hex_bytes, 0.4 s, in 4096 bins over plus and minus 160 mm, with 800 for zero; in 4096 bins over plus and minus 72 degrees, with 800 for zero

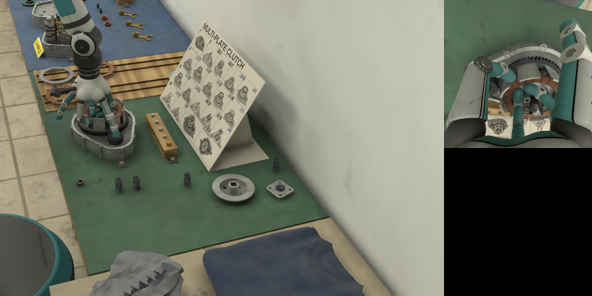R -314 977 1477, 0 100 1, 39 -1 92, 21, tips 0 -19 133, 94 -30 143, 10 15 133, -10 15 133, -94 -30 143. Base. Camera 1859, 3 58 81, 100 -6 0

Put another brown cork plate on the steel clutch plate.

800800800800800800DB98007C082480080080080182680D7F28338117F38007F1800800800
